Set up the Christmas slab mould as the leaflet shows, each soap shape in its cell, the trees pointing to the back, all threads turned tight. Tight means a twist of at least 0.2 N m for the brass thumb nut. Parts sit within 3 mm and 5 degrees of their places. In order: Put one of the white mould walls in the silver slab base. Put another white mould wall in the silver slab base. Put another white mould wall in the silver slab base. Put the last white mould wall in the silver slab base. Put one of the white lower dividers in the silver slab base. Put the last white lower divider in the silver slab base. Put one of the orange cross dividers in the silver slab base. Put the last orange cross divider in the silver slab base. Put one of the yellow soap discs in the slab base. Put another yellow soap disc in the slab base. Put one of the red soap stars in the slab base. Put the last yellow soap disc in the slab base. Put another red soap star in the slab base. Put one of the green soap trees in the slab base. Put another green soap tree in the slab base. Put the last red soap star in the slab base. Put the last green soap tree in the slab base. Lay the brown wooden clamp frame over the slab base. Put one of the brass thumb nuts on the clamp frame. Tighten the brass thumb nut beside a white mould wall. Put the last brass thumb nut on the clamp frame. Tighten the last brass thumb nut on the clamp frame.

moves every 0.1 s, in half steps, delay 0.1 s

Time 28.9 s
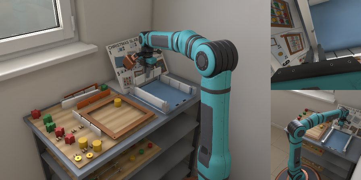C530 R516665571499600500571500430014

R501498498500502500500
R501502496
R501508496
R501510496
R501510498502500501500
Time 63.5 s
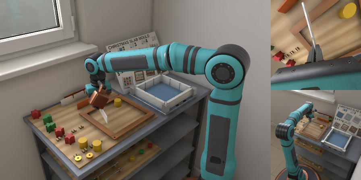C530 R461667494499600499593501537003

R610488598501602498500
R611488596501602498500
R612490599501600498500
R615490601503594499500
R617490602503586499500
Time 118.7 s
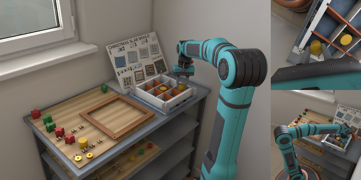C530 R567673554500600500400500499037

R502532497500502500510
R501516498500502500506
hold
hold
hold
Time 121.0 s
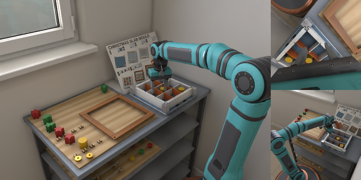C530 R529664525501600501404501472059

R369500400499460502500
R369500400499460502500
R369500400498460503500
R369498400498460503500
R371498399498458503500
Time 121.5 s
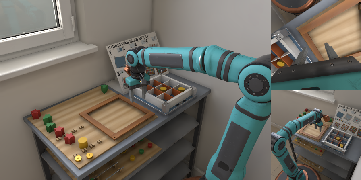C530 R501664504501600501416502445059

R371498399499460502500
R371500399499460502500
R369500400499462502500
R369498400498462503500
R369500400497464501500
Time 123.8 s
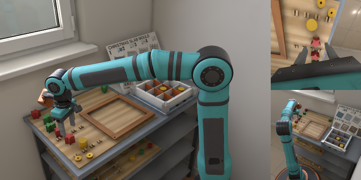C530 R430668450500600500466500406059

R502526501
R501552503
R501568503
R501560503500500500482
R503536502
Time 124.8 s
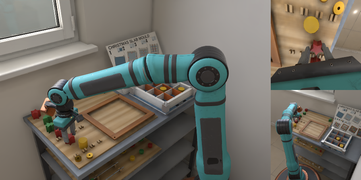C530 R431680451501600500466500406039

hold
hold
R506480502
R514464507499502502490
R540452527499508502500
R570454550500514500500
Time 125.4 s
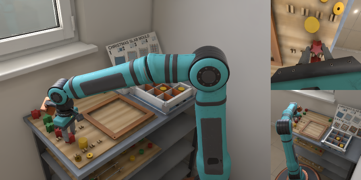C530 R431678451500600501466501406039

R601464572500522500500
R622470587500530500500
R632478594500536500500
R636482599501540498500
R636488599501544498500
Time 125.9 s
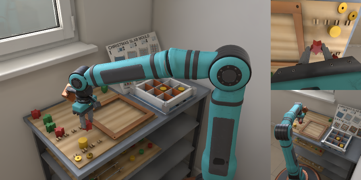C530 R451670466499600499450499413039

R636488599502546497500
R637488597501550498500
R639488598502550497500
R639488598501552498500
R638488600502552497500
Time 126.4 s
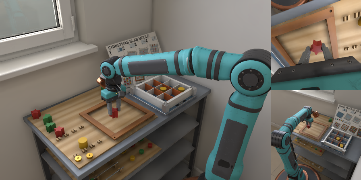C530 R480668487499600499424499435039

R636488599502554497500
R636488599502554497500
R637488597502552497500
R639488598501550498500
R639488598502548497500
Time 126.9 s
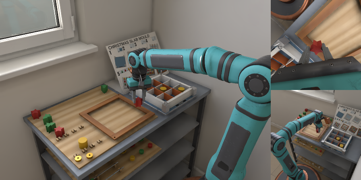C530 R508666508500600499405499469039

R638488600502546497500
R636490599502542497500
R634494597501538498500
R626498589501532498500
R611502579502524497500
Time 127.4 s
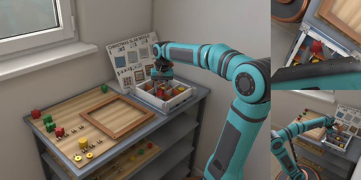C530 R537664528500600499400500502039

R584508558502516497500
R556514539502510497500
R530510520
hold
hold
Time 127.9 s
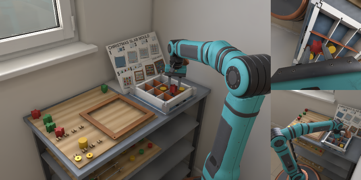C530 R554666541501600500401501515038

hold
R501498498
hold
hold
R501498496
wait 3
R501516498500498500500
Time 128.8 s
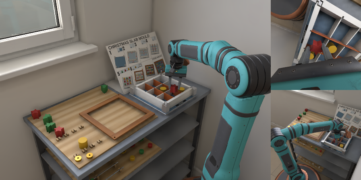C530 R554666541501600500401501515038

R502536497
R502552497
R502552497
R499542497
R499532497502498501510
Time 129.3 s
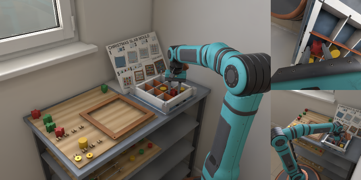C530 R554675541501600500401501514038

R499516497502498501504
hold
R502500497500500500500
R501498498
hold
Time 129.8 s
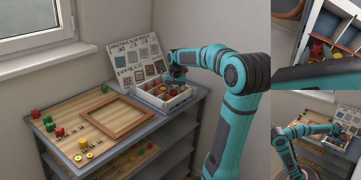C530 R554678540501600500401501513042

hold
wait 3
R501478498
R501458498
R501438498
R497432493
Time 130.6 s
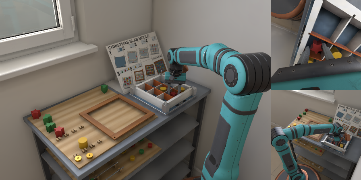C530 R554676541501600500401501513042

R482442480500498500500
R460456460500494500511
R429472434500486500500
R405480413500480500500
R389488397499474502500
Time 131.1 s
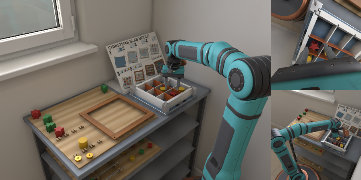C530 R548665535501600500401501510053

R381492391499472502500
R380498388499468502500
R379498387499464502500
R379498387499462502500
R379498387498460503500
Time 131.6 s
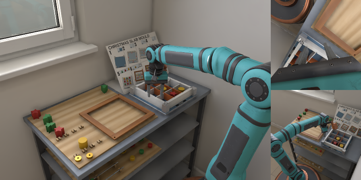C530 R524664513501600501401502489053

R379500387498460503500
R379500387498458503500
R379500387499458502500
R379500387499458502500
R377500389499460502500
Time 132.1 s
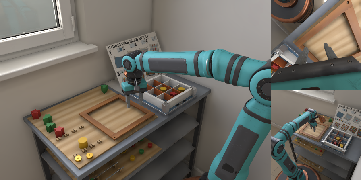C530 R498664490501600501409501460053

R377500389496462502500
R377498389496462502500
R379500387496464502500
R377502389498466503500
R381506391499470502500
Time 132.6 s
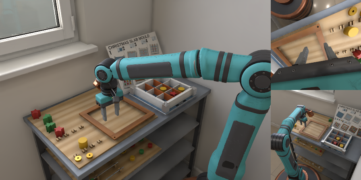C530 R472664466501600501424501435053

R391508401499476502500
R405512413499482502500
R431516435498488503500
R452516457498492503500
R476512479
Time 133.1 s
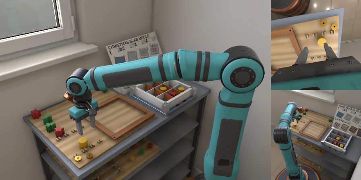C530 R450666446501600501436501423053

R490506490
hold
hold
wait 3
R502498501
hold
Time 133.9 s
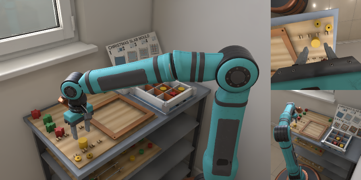C530 R446668443500600500438500422053

hold
R502526504
R502552504
R502568504
R502558501
R503536499500500500500
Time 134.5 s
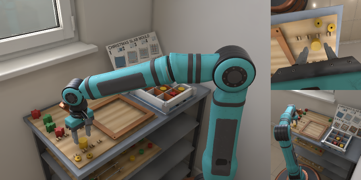C530 R446676444500600500438500422053

hold
hold
R502498501500500500476
hold
hold
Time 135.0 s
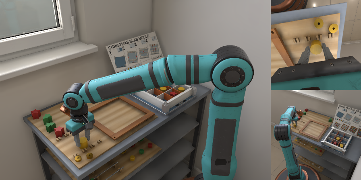C530 R446680444500600500438500422037

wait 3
R503476499500500500490
R507454505
R517430524500504500500
R532422549500510500500
R553426585500520500500
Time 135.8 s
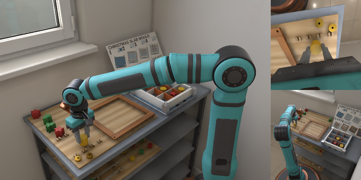C530 R447674445500600500437500422037

R571438612500528500500
R582454632500536500500
R587468638501540498500
R589478642503544499500
R591482643504546498500
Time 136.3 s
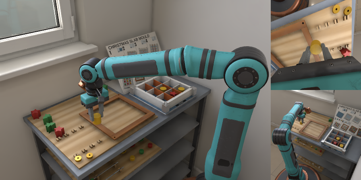C530 R461662468499600499423499437037

R591484643503550499500
R589486642501550498500
R589486642501552498500
R591486643502552497500
R591486643502552497500
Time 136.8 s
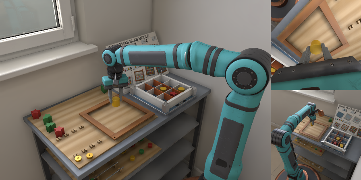C530 R479659498499600499405499468037

R591486643502550497500
R588486643503548499500
R589490642503546499500
R589498642503542499500
R587510638501538498500
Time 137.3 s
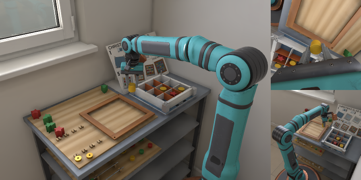C530 R498656528499600499400499504037

R579526622501530498500
R565542600501522498500
R542548566502514497500
R524546536
R508532513
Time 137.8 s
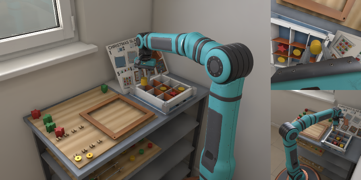C530 R513662553499600499403500525037

R503514502
hold
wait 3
R501498496
hold
hold
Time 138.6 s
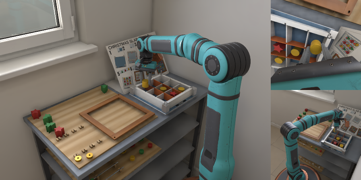C530 R515666554500600500404500526037

R500516493
R500536493
R500552493
R501552496
R501542496
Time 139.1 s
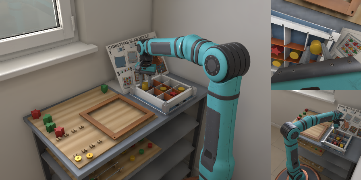C530 R514671554500600500404501526037

R499530497502500501510
R501516498500500500504
hold
hold
hold
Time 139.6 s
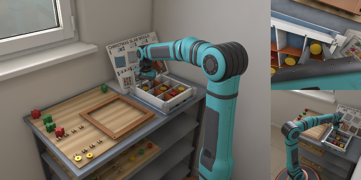C530 R514678553500600500404501526041

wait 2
R499478497
R499458497
R499436497
R497432493
R479440478502498501500
